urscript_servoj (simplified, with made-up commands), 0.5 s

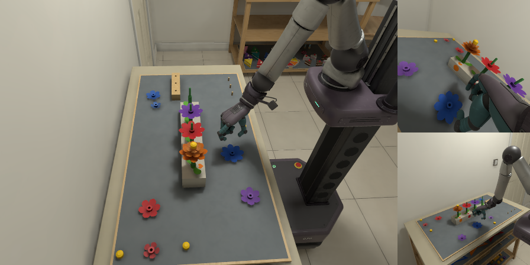R joints -27 41 -20 127 -41 -37 43, 464 140 83, 1 18 -98, 93 36 8, 32, tips 15 14 108, 16 79 109, 6 44 74, -10 40 66, -22 39 60. Torso joints 728. Base. Camera 646 812 819, -6 -69 -72, -100 6 2
servoj([-0.4705, 0.7160, -0.3477, 2.2186, -0.7180, -0.6506, 0.7439])
rq_move(169)
set_thumb([0.015, 0.014, 0.108])
set_index([0.016, 0.079, 0.109])
set_middle([0.006, 0.044, 0.074])
set_ring([-0.010, 0.040, 0.066])
set_little([-0.022, 0.039, 0.060])
set_torso([0.728])
set_base([0.000, 0.000, 0.0000])

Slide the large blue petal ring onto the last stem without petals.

servoj([-0.4860, 0.8861, -0.3422, 2.1980, -0.6728, -0.8035, 0.6458])
set_index([0.015, 0.079, 0.109])
set_middle([0.006, 0.043, 0.074])
set_little([-0.021, 0.039, 0.059])
set_torso([0.727])
